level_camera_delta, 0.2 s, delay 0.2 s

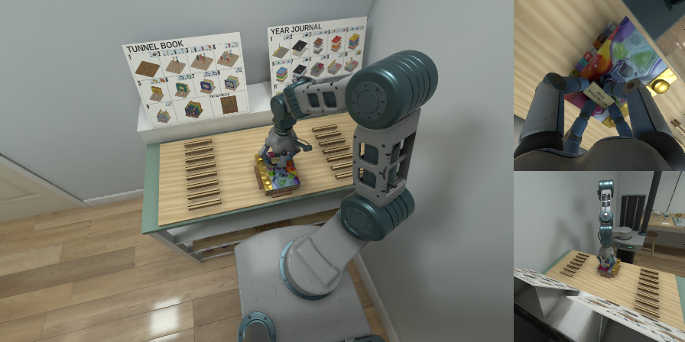R 84 655 465, 0 100 0, -99 0 -16, 56, tips 0 -38 158, 23 0 159, 0 38 158, -23 0 158. Base. Head -10 58. Camera 738, 0 85 53, 100 0 0

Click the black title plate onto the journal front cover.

R500500500499495500484t500503499i497500497m500495498r503500498
